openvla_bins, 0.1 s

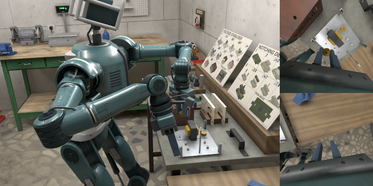R 108 171 808, 32 93 17, -1 18 -98, 27. L 184 86 1177, 6 92 40, 61 28 -74, 22. Base. Camera 1524, -4 -92 -38

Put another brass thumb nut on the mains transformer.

128 128 128 128 128 128 63 128 138 131 127 126 128 33 128 128 128
